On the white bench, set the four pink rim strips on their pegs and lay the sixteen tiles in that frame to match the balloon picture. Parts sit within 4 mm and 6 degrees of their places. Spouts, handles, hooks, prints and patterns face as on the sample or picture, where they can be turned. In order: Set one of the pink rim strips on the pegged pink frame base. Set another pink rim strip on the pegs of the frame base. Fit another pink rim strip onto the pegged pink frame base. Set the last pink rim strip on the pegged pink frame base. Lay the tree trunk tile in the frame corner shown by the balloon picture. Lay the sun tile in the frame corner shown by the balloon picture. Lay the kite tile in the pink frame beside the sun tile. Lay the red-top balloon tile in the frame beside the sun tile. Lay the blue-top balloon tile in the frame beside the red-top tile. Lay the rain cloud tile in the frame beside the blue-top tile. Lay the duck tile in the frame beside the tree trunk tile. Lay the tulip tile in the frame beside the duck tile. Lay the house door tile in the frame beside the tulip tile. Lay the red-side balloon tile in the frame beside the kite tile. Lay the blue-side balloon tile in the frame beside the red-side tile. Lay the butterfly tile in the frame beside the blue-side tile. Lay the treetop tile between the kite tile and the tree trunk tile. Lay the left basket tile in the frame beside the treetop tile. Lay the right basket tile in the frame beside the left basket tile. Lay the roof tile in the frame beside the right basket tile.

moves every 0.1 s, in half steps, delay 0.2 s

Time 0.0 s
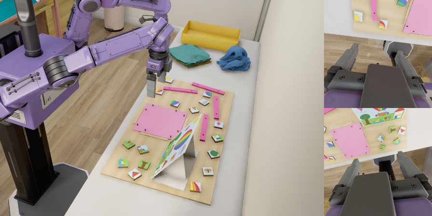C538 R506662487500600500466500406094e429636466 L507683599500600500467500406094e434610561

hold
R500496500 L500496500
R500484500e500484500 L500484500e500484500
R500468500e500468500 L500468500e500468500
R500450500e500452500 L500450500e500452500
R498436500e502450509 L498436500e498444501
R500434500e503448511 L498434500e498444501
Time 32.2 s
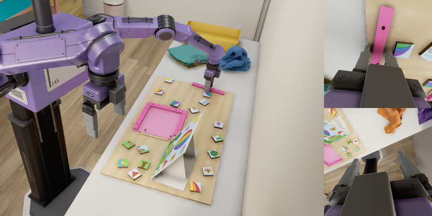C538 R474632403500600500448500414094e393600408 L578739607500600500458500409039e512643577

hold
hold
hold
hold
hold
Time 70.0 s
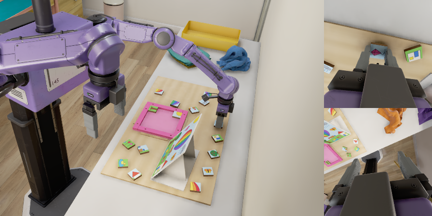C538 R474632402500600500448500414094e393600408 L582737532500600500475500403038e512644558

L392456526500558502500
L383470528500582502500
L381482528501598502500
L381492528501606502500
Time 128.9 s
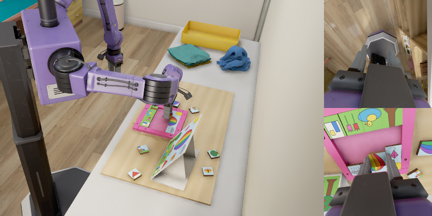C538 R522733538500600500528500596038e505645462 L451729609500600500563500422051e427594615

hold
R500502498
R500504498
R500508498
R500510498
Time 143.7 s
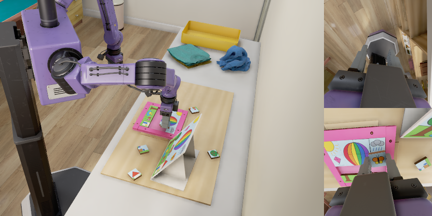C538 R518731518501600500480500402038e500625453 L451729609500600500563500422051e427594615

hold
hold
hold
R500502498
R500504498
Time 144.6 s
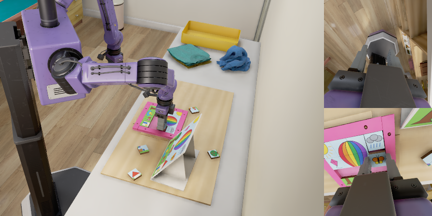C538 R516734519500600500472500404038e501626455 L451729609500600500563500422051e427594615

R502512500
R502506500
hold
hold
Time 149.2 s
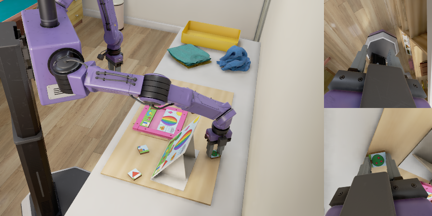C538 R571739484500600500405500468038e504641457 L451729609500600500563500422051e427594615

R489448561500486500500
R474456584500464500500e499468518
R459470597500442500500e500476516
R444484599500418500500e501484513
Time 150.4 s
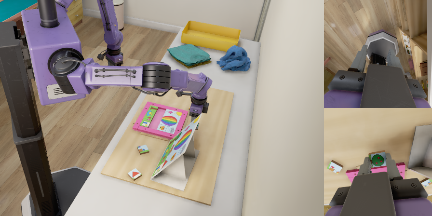C538 R550729519501600500480500402038e504633462 L451729609500600500563500422051e427594615

R410500576502392500500e504506524
R410502576502390500500e505512528
R411504574500392502500e506516534
R411508574500396502500e506518543
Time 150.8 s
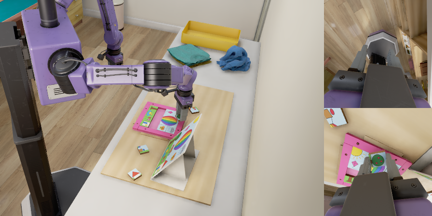C538 R535729532501600500542500409038e505633466 L451729609500600500563500422051e427594615

R416512571500404500500e505520547
R432520557500424500500
R452522541500446500500
R474518522502470500500
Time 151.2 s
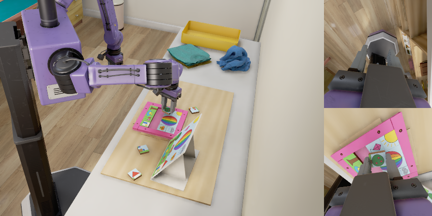C538 R520730545500600500586500449038e506636472 L451729609500600500563500422051e427594615

R489510510502486500500
hold
R500500500
hold
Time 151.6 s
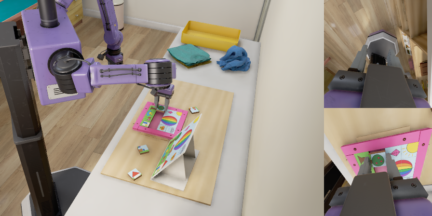C538 R514733550500600500596500471038e506638477 L451729609500600500563500422051e427594615

hold
R502502500
R502504499
R502508499
R500510500
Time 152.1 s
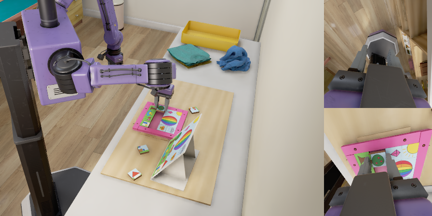C538 R514734550500600501596500472038e506638477 L451729609500600500563500422051e427594615

R500512502
R500512502
R500510502
hold
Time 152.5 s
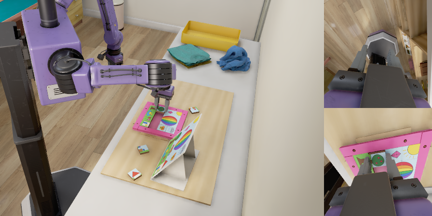C538 R515735550500600500596500472038e506639477 L451729609500600500563500422051e427594615

R502504500
hold
hold
R500500500
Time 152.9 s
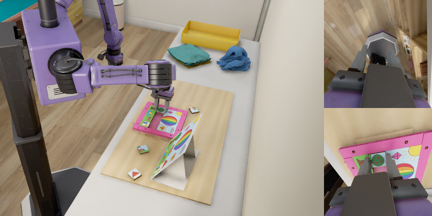C538 R515736550500600500596500472038e506640478 L451729609500600500563500422051e427594615

hold
hold
R500500500500500500513
hold
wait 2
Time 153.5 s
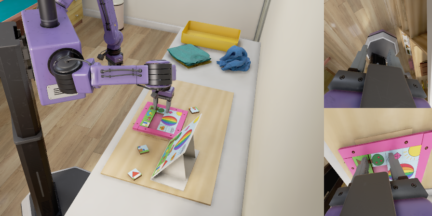C538 R515737550500600501596500472051e506640478 L451729609500600500563500422051e427594615

R502490500500502500500
R508476502500504500500
R531462506500516500500
R569452513500536500500e498484508
R610458520498562500500e497498526
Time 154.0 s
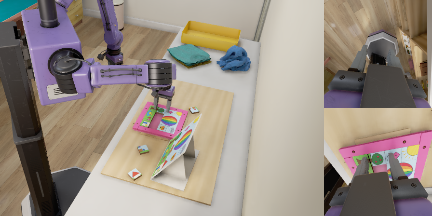C538 R516735551500600500595500470051e506639478 L451729609500600500563500422051e427594615

R644474526498584500500e496516555
R656500527500596500500e495540577
R652524528500600500500
R624538523500588498500
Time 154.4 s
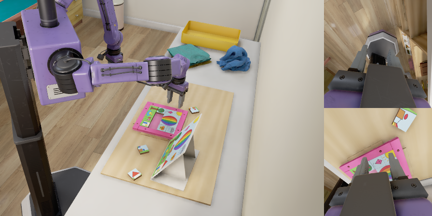C538 R534729554500600499579500439051e506638481 L451729609500600500563500422051e427594615

R587542516500566498500
R549534509501542496500
hold
R508510500500508498500
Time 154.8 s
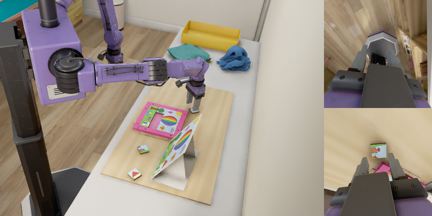C538 R553734557499600499543500410051e503648497 L451729609500600500563500422051e427594615

hold
hold
hold
R502508500
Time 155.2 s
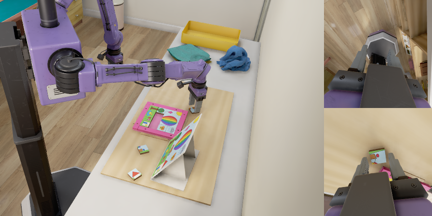C538 R555736557500600500537500407051e502652500 L451729609500600500563500422051e427594615

R502514500
R502516500
R500514500
R500508500
hold
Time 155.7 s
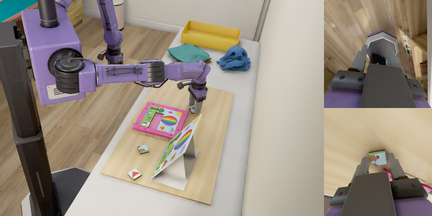C538 R555738558500600500537500407051e501653501 L451729609500600500563500422051e427594615

hold
R500500502500500500476
hold
hold
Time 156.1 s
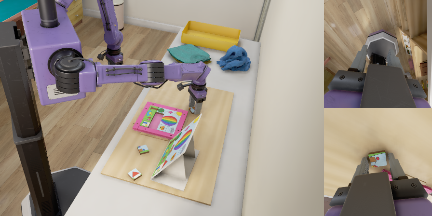C538 R555739558500600500537500407051e501654501 L451729609500600500563500422051e427594615

R500500500
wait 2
R498488500
R495476497
R485462494500498500500
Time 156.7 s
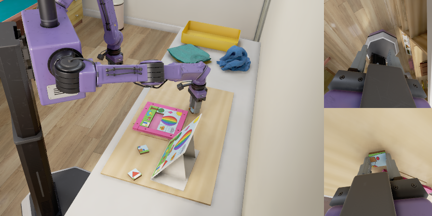C538 R555739558500600500537500407038e501654502 L451729609500600500563500422051e427594615

R474456489500492500500
R461456484500476500500e519448441
R454460480500454500500e518456437
R446468478500428502500
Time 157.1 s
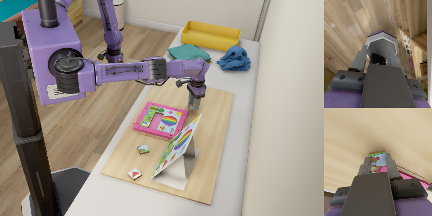C538 R553733557501600500540500408038e503648497 L451729609500600500563500422051e427594615

R444476477500408502500
R442482477500396502500
R440486476500392500500e508490444
R440490476500392500500e506500444
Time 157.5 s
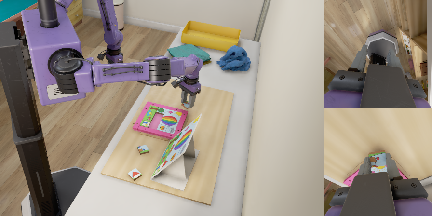C538 R544728553500600500573500431038e505641487 L451729609500600500563500422051e427594615

R440494476500392500500
R440498474500390502500
R440500476500390502500e501506457
R440504476498390500500e499512454
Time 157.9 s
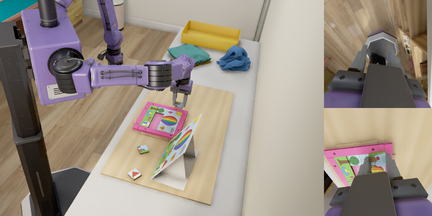C538 R534726549501600500599499487038e506640477 L451729609500600500563500422051e427594615

R440508476500390500500e499518456
R442512477500390500500e498516460
R442516477500392500500e498516468
R442520477500396500500e498522468
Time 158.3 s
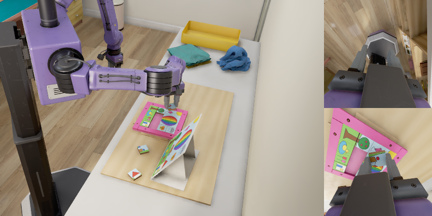C538 R524727545501600500587499549038e506642470 L451729609500600500563500422051e427594615

R446524478500402500500
R455528482500422502500
R466526487500444502500
R479520493500470500500
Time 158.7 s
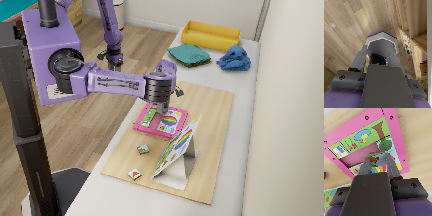C538 R515730542500600501546499589038e506645464 L451729609500600500563500422051e427594615

R490510498500486500500
hold
hold
hold
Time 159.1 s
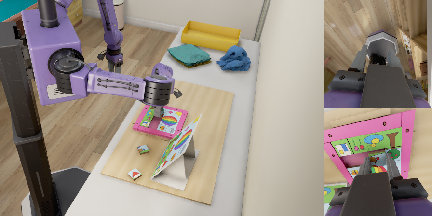C538 R512733541500600500528500596038e505647463 L451729609500600500563500422051e427594615

R500502498
R500506498
R500510498
R500512500500498500500
R500512502
R500512502
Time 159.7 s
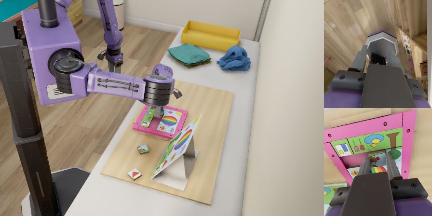C538 R512734540500600500528500596038e505647463 L451729609500600500563500422051e427594615

R500510502
hold
hold
R500502500
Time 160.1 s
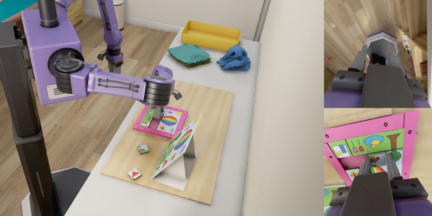C538 R512736541500600500527500596038e505648464 L451729609500600500563500422051e427594615

hold
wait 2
R500500500500500500513
hold
hold
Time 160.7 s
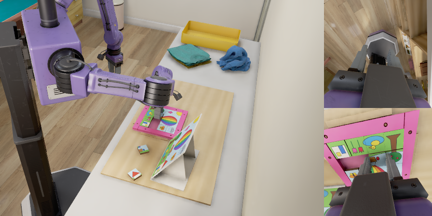C538 R512737541500600500527500596038e505648464 L451729609500600500563500422051e427594615

hold
R500496500
R498486493
R495472480500498500500e496488474
R485458445500488500500e487484437
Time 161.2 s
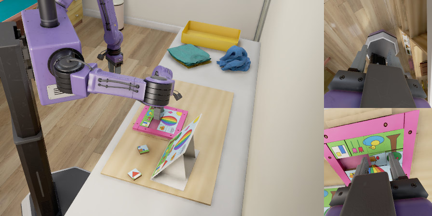C538 R512736541500600500527500596051e505648464 L451729609500600500563500422051e427594615

R476454407500476500500e475484397
R465460369500460500500
R457474345500450500500
R454492333498442500500
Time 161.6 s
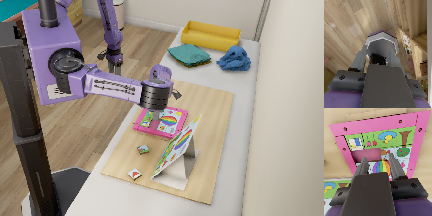C538 R509730531500600501519500598051e504646455 L451729609500600500563500422051e427594615

R452508331498438500500
R454524342498438500500
R458536357498444501500
R466542392498454501500
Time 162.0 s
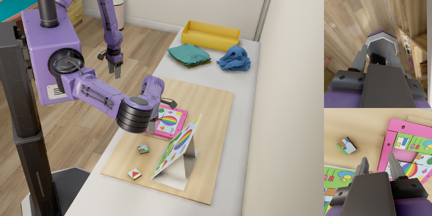C538 R502729504501600501487499599051e490645429 L451729609500600500563500422051e427594615

R477540428498468501500
R489526464
R496514484500492500500
hold
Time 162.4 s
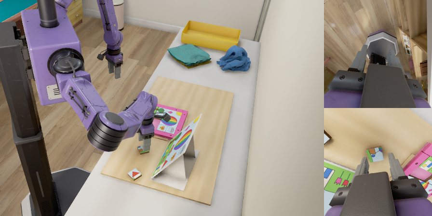C538 R497735487500600500463500593051e473648414 L451729609500600500563500422051e427594615

hold
hold
hold
R500506500
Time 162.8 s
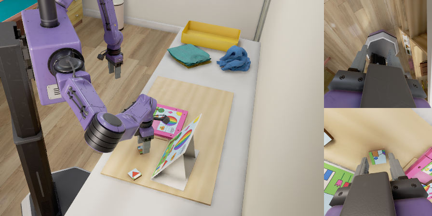C538 R496736486500600500461500592051e471649412 L451729609500600500563500422051e427594615

R500514500
R500516500
R500514500
hold
hold
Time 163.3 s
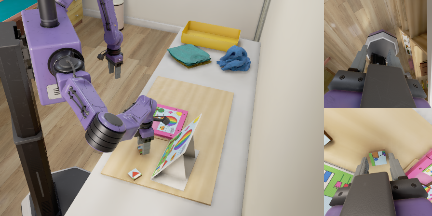C538 R496738486500600500461500592051e472649413 L451729609500600500563500422051e427594615

hold
R500500500500500500476
hold
hold
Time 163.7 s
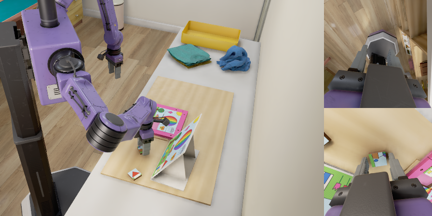C538 R497739486500600500461500592051e472649413 L451729609500600500563500422051e427594615

hold
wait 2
R499486504
R500474508
R505458520500504500500
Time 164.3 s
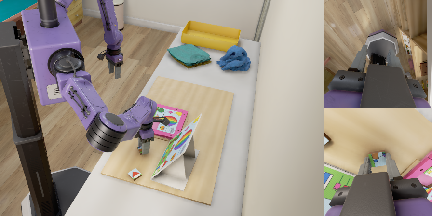C538 R497739486500600500461500592038e472649413 L451729609500600500563500422051e427594615

R509452531498510500500
R513454545498530500500
R515462555500552500500
R517470562500578500500e555492545
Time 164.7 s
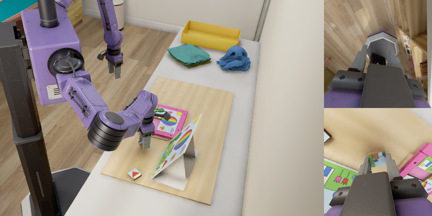C538 R497732489501600500464500593038e473648413 L451729609500600500563500422051e427594615

R518476567500596500500
R518484568500606500500
R518488568502610500500
R518492568502612500500e554488561
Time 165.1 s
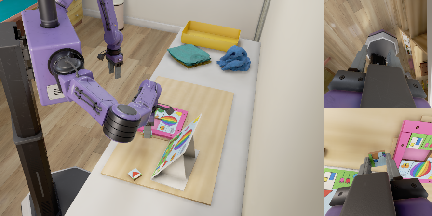C538 R500727499500600499508501600038e482647420 L451729609500600500563500422051e427594615

R518496568502614500500e550490564
R520502569500614500500e549494568
R518506568500614500500
R518510568500614500500
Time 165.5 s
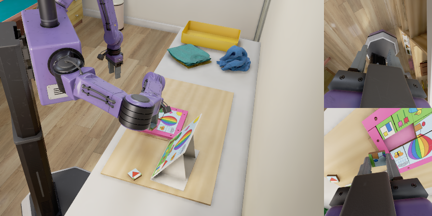C538 R503726511500600500566500575038e492644431 L451729609500600500563500422051e427594615

R518512568500612498500
R516520566500608500500e534494571
R517526562500602498500e528502567
R514528551500582500500e521508555
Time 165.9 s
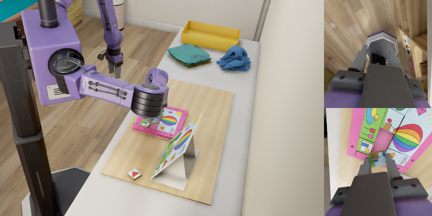C538 R506728522500600499598500520038e499642443 L451729609500600500563500422051e427594615

R510530540502558499500
R504520524502532500500
R501510511
hold
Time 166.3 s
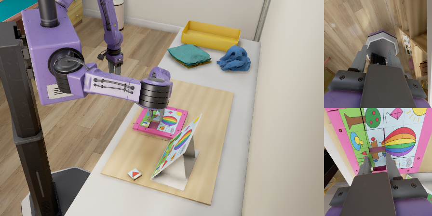C538 R509733530500600500597500476038e503643453 L451729609500600500563500422051e427594615

hold
R500504500500502500500
R502506500
R500510500
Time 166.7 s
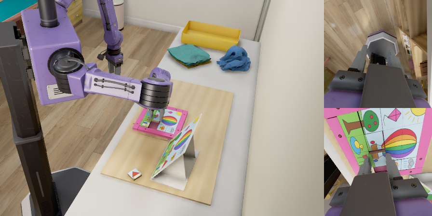C538 R509733531500600500596501472038e504644455 L451729609500600500563500422051e427594615

R500510500
R500512500
R501512502
R501510502
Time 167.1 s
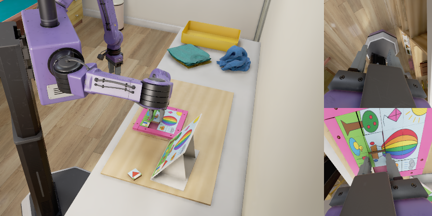C538 R509735531499600500596501471038e504644455 L451729609500600500563500422051e427594615

R501508502
R500504500500502500500
hold
hold
